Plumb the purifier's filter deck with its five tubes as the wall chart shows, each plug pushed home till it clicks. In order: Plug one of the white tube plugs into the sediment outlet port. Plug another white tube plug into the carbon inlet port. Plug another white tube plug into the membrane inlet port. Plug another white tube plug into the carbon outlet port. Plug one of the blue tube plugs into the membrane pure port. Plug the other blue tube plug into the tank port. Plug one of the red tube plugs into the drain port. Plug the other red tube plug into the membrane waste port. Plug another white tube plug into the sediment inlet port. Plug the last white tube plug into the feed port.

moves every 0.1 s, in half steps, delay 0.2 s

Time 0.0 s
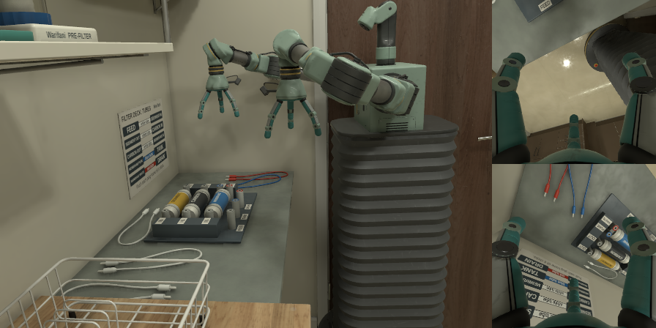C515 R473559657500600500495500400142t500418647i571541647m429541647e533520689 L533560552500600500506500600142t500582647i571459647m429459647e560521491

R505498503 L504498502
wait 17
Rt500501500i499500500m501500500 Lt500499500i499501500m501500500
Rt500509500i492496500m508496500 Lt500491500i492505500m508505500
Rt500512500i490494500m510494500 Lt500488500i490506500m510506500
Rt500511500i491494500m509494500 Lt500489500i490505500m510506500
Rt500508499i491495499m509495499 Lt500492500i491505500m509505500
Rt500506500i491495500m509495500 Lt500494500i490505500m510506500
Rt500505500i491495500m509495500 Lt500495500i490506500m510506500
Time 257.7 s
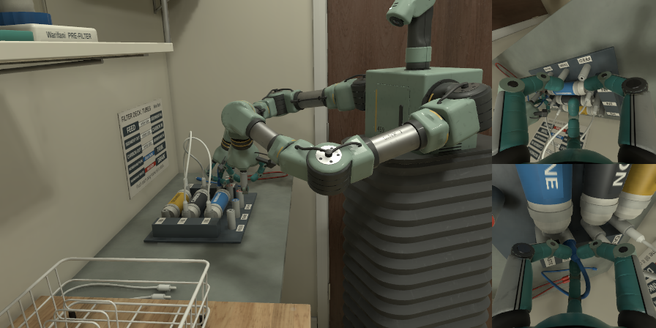C515 R470616613468591527428458555011t500488631i511507631m488509632e532552653 L497594537502590543495543410032t500524633i521487632m479487633e545565466

Ri486491490m515489490
R504508502t500508496i488492491m513490491
R504502500t500503499i494496496m507494496
R504498500t500492502i506503500m495501500
R504496500t500488503i510505501m491503501
Rt500488502i512507502m489504502
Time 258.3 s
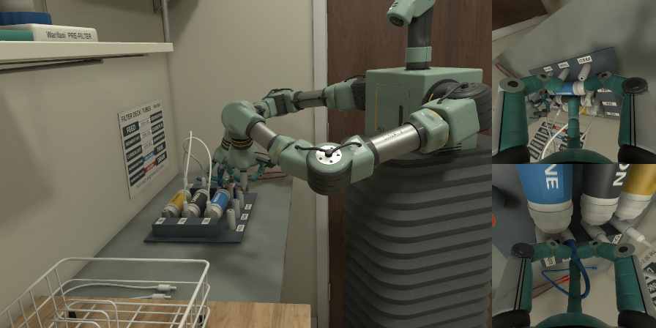C515 R471615613468591527428458555011t500487631i511507631m488509632e532552653 L497594537502590543495543410032t500524633i521487632m479487633e545565466

Rt500494500i508505501
R505492498i503502500m497502500
Rm500501500
Ri499499500
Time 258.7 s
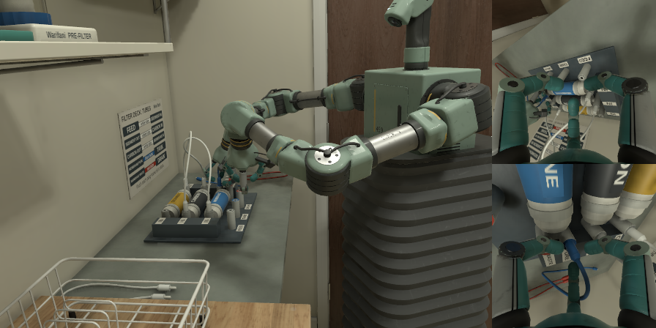C515 R471616613468591528428458555034t500475633i522513632m478512633e532552653 L497595537502590543495543410032t500524633i521487632m479487633e545565466

R504494497m501500500
R508490493
R515482488
R525472481
R533460474
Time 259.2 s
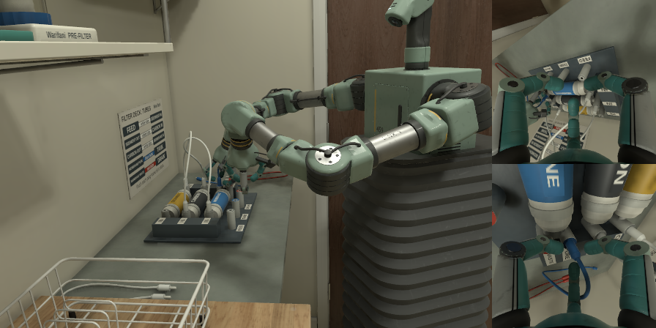C515 R471615613468591528428458555033t500475632i521512632m479512633e532552653 L497595537502590543495543410032t500524633i521487632m479487633e545565466

R539442468
R542428465
R539416468
R533410474
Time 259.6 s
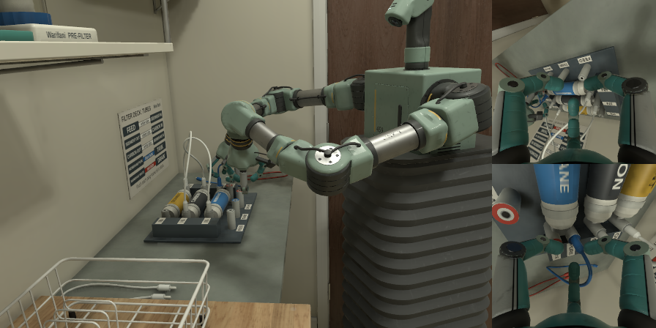C515 R475610610468591528428458555033t500475632i521512632m479512633e532549653 L497594537502590543495543410032t500524633i521487632m479487633e545565466

R523422481
R515448488
hold
hold
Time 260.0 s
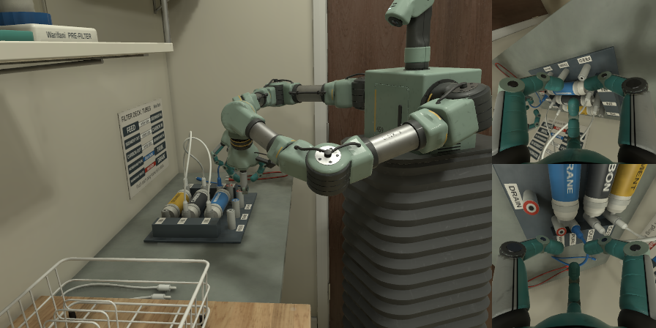C515 R480597606468591527428458555033t500475632i521512632m479512633e531542652 L497595537502590543495543410032t500524633i521487632m479487633e545565466

hold
hold
R501494503504492497500 L509476487497500501500
R498490508506482496500 L519456472493500501500
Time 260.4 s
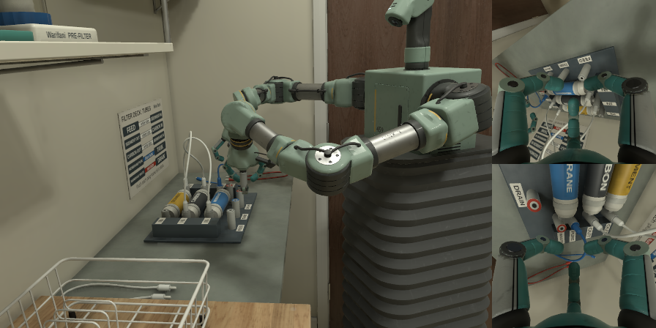C515 R481595605468591528428458555033t500475632i521512632m479512633e530540652 L497595537502590543495543410032t500524633i521487632m479487633e545565466

R496486516512470495500 L534444441487500500500
R494482521515464492500 L548446415484500501500
R491482527518458491500 L559454393482500500500
R490480529519456489500 L564462382482500500500
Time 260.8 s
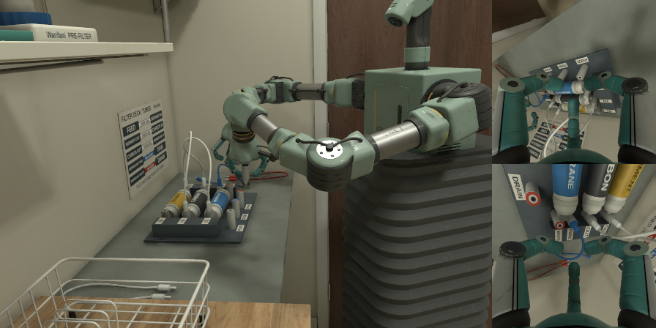C515 R480594607468590528422458546033t500475632i521512632m479512633e531540653 L500589532501592539495539408032t500524633i521487632m479487633e545561463

R489482530519454489500 L567470377483500498500
R490482533522454489500 L568474375485500499500
R488484537522454489500 L568476375485500499500
R487484538522454489500 L569478374485500499500
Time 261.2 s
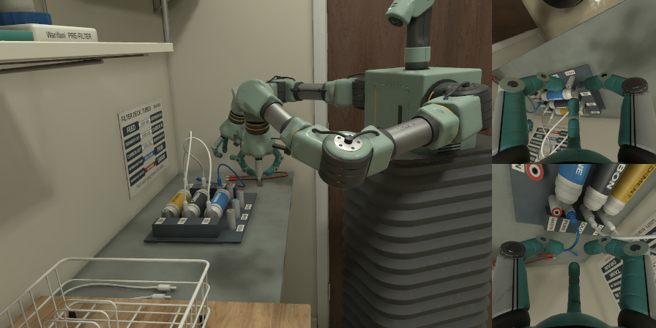C515 R478591611466590529411459522033t500475632i521512632m479512633e533541655 L509584514501595530495530405032t500524633i521487632m479487633e550555448

R487484538520454488500 L569480374485502499500e570476408
R486484540520456488500 L569482374487502500500
R485486542522456489500 L569482374487502500500
R485488542522456489500 L569484374487500500500
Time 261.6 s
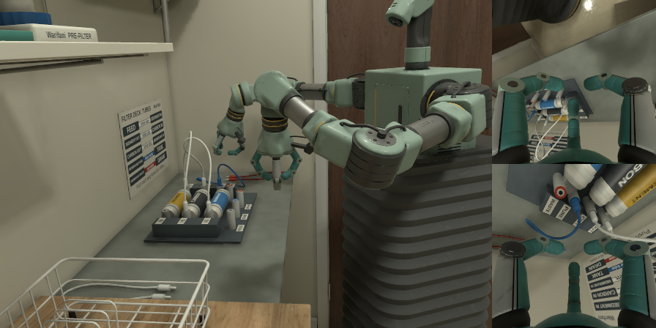C515 R475589617465589530407465495033t500475632i521512632m479512633e536541658 L519581494501597523495523403032t500524633i521487632m479487633e559550432

R484490544522454489500 L569484374487500500500
R484490545522454489500 L568484375487500500500
R483492547522454489500 L568484375487500500500
R482492549522456489500 L570486376487500500500
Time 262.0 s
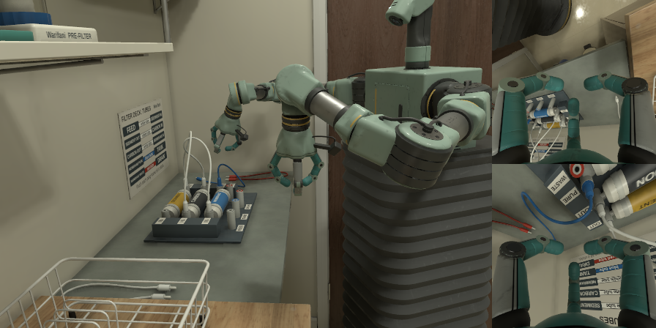C515 R473588624463588531409473469033t500475632i521512632m479512633e538542661 L529578474500599516494516401032t500524633i521487632m479487633e572546419

R482494549522456489500 L571486374485500499500
R482496549522456487500 L569486374485500499500
R481498551522456487500 L567488377485500499500
R480500553524456488500 L564490382487500498500
